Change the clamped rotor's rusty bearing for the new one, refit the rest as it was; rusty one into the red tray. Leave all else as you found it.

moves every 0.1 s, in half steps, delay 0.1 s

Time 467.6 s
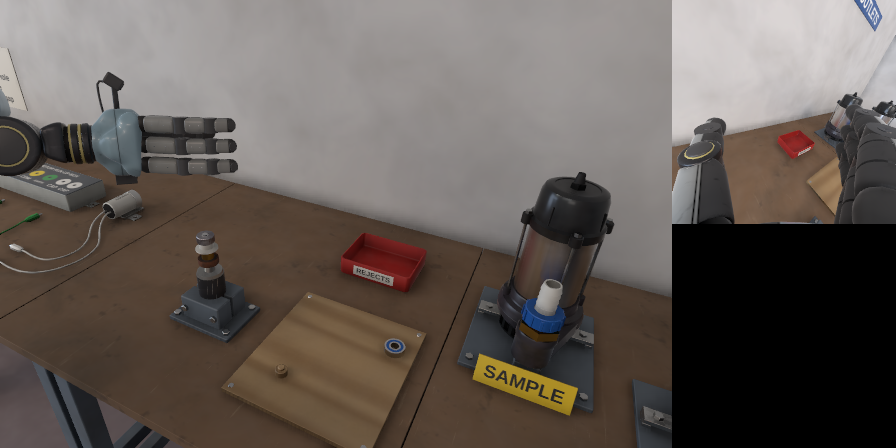C529 R446559427592506540540481410152t500408676i530590678m500590678r470590678e321457398

hold
Ri500503499r500503499
Ri500513494r500513494
Ri500520490r500520490
Ri500527483r500527483
Ri500521485r500521485
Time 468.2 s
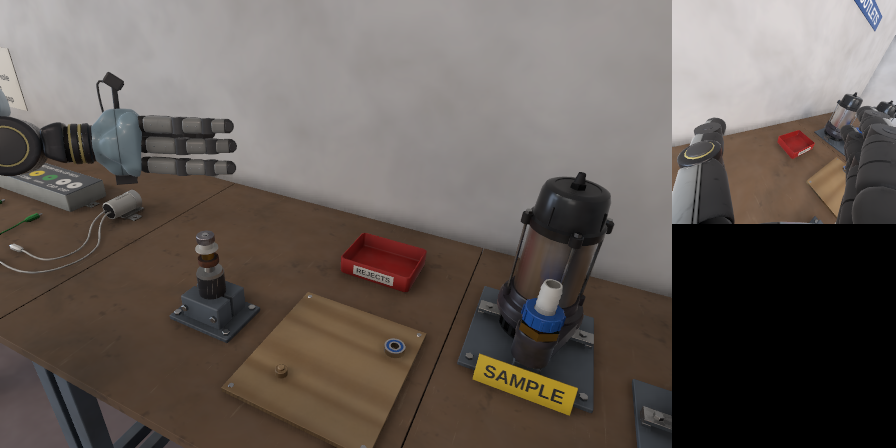C529 R446559427592506540540481410152t500407676i530610668m500590678r470610668e321457398

Ri500513489r500513489
Ri500507494r500507494
hold
hold
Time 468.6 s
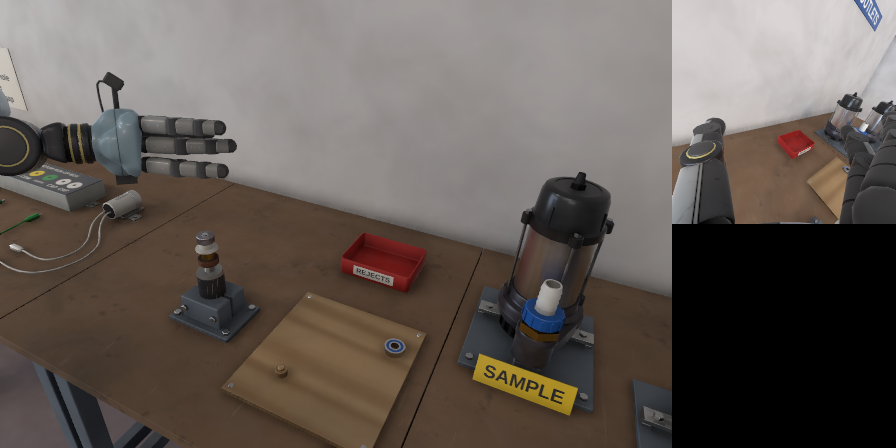C529 R446559427592506540540481410152t500407676i530625657m500590678r470625657e321457398

R501498496510506504500t500504500m500497500
R501494490526514511500t500507500m500493500
R501492484550524517500t500510500m500490500
R504490479571536524500t500510499m500490499
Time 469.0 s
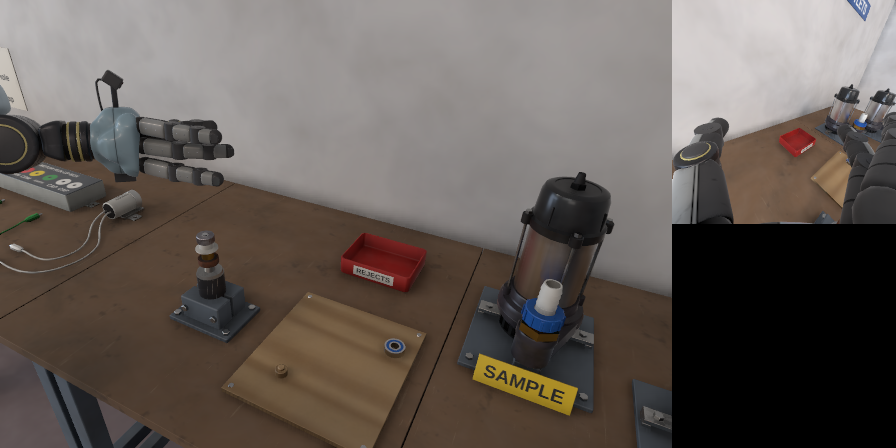C529 R446558425595506532532503405145t500415676i530625657m500582679r470625657e323454396

R505490477587544525500t500509499m500490499
R504492476592550522500t500508500m500490500
R504494479597552518500t500507500m500490500
R504494479598552513500t500506500m500489500
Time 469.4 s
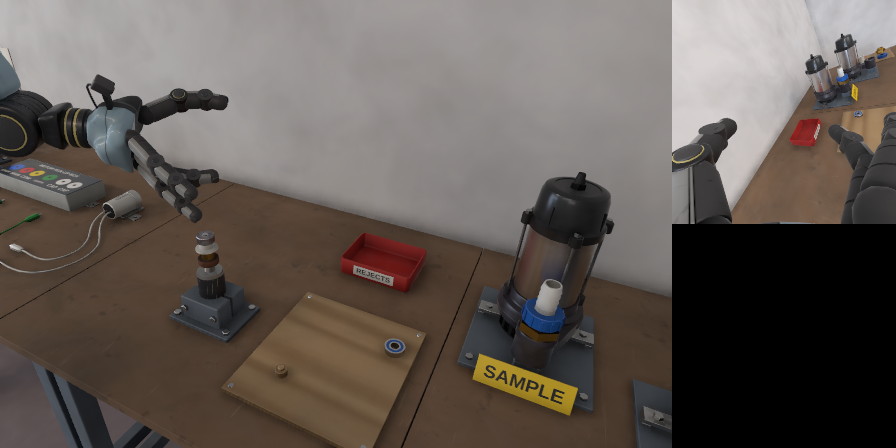C529 R447556419599511503495567426121t500425676i530625657m500570678r470625657e329447393

R504494479596552506500t500507500m500489500
R505496480596554501500t500507500m500489500
R505496483595556497500t500508499m500489500
R505496480593558492500t500509499m500489500e518490498
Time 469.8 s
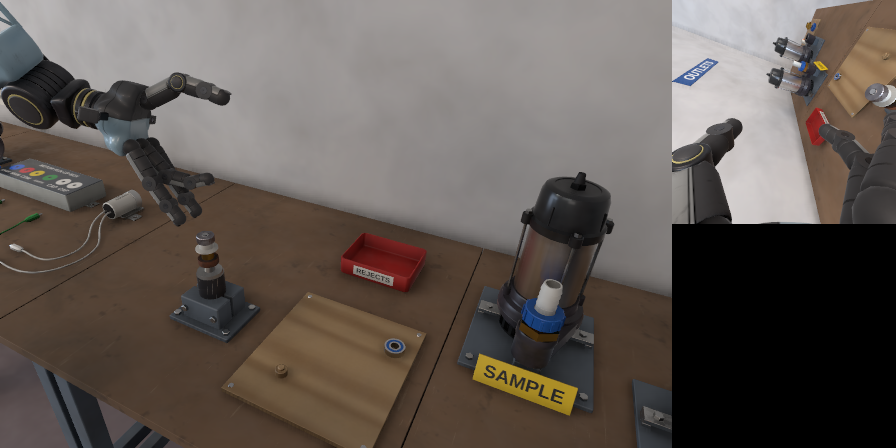C529 R448556414594521475477597496100t500433676i530625657m500556678r470625657e335444392

R505498480592560488500t500509500m500489498e517492500
R504498482589562485500t500509500m500489492e518492498
R505498480586566483500t500509500m500489487
R505498480584568478500t500509500m500490485
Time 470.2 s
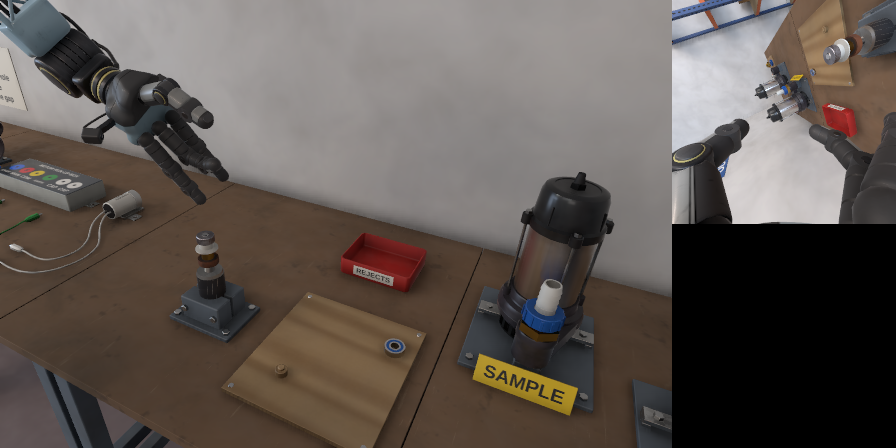C529 R448556409580537453503576565074t500443676i530625657m500540670r470625657e338442391

R505500483580570474500t500509499m500490490
R505500483579572473500t500510494m500496495
R505500480576574470500t500511489m500496499
R505500480571576469500t500511485m500497500
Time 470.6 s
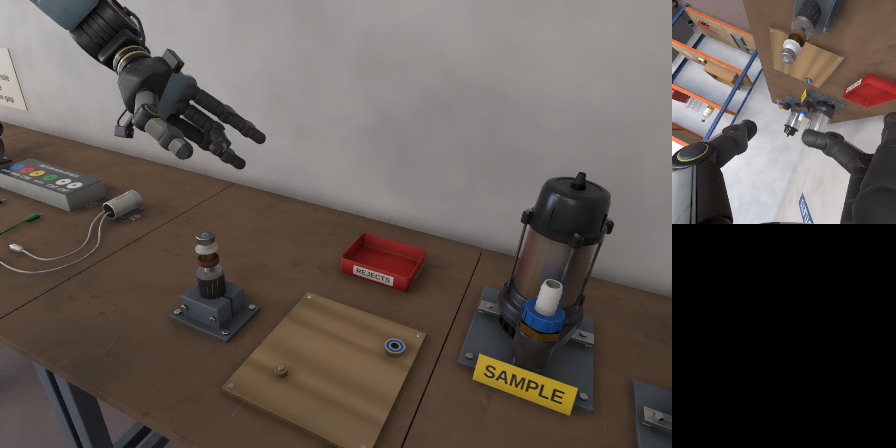C529 R449556405561554442556523580053t500455671i530625657m500532660r470625657e342440391

R504502482567580467500t500510487
R504504482564582468500t500508494m500499500
R505504480562584468500t500504503i500497503m500489496r500497503
R505504480559588468500t500495504i500500501m500499500r500500501
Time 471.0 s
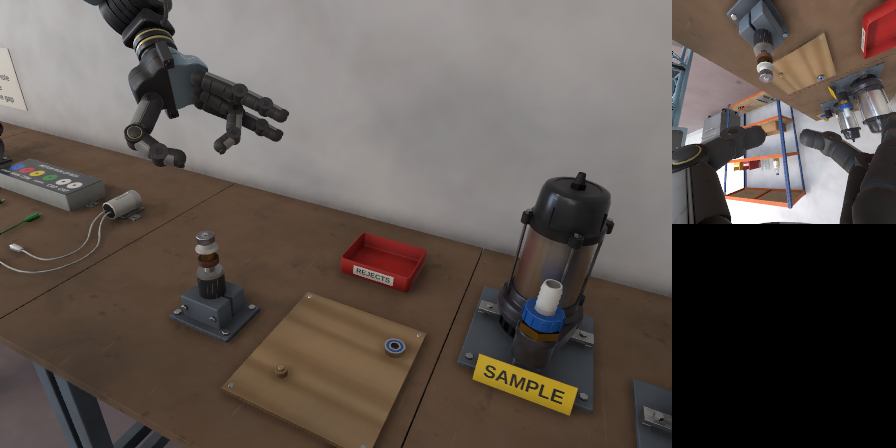C529 R449557401540571442592474530038t500466659i530624657m500527659r470624657e344440391

R504506482555590469500t500498499m500502501e504502504
R502506480552592469500t500502497e502502504
R501506482547594471500t500504497
R504508482546596472500i500501499m500501500r500501499
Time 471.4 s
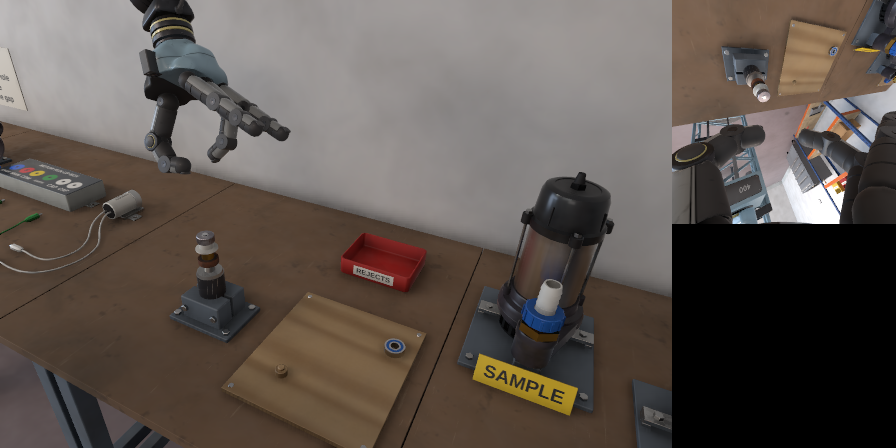C529 R449559398520585452576456453040t500466659i530624658m500529660r470624658e345440391

R504512482542598474500t500502499
R501512482539598477500
R502512483538600481500
R502514483536602482500t500501500i500502498r500502498
